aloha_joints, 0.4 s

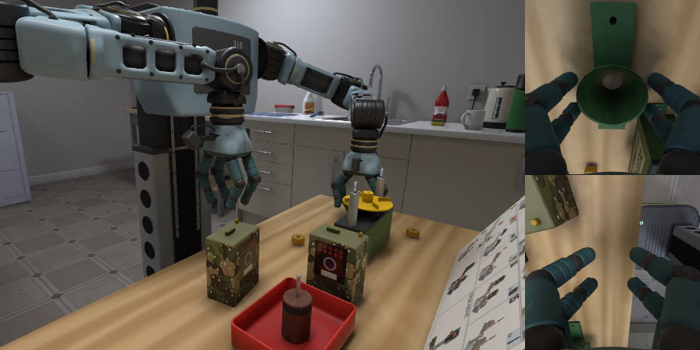R joints 71 66 -86 140 75 -87 -105, 311 -190 116, 0 0 -100, -100 1 0, 33, tips 19 -25 131, 19 25 131, -19 25 131, -19 -25 131. L joints 65 42 -85 105 69 -83 -115, 432 142 41, 0 0 -100, 100 2 0, 69, tips 18 43 131, 19 -43 131, -19 -43 131, -19 43 131. Torso joints 671. Base. Camera 693 -576 298, -60 76 -25, 78 62 2
[1.133, 0.736, -1.485, 1.835, 1.204, -1.455, -2.016, 0.62, 0.018, 0.043, 0.131, 0.019, -0.043, 0.131, -0.019, -0.043, 0.131, -0.019, 0.043, 0.131, 1.246, 1.152, -1.501, 2.450, 1.311, -1.526, -1.837, 0.30, 0.019, -0.025, 0.131, 0.019, 0.025, 0.131, -0.019, 0.025, 0.131, -0.019, -0.025, 0.131, 0.671, 0.000, 0.000, 0.000]

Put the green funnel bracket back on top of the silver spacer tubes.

[1.133, 0.737, -1.485, 1.836, 1.202, -1.454, -2.015, 0.41, 0.018, 0.031, 0.131, 0.019, -0.030, 0.131, -0.019, -0.031, 0.131, -0.019, 0.030, 0.131, 1.246, 1.152, -1.501, 2.450, 1.311, -1.526, -1.837, 0.30, 0.019, -0.025, 0.131, 0.019, 0.025, 0.131, -0.019, 0.025, 0.131, -0.019, -0.025, 0.131, 0.671, 0.000, 0.000, 0.000]
